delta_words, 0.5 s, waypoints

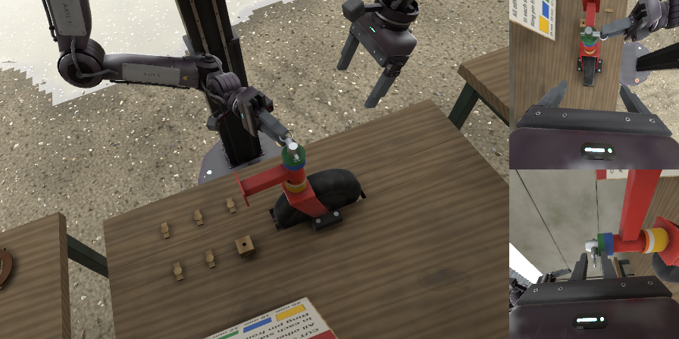R -21 594 451, 64 0 -77, 0 100 0, 24. L 129 484 480, -32 94 -11, -33 0 95, 100. Base. Camera 1614, -11 84 53, 99 13 0

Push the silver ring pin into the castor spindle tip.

R left 46 down 2 away 25 tipaway 0 open 16 L down 1 near 1 tipaway 0
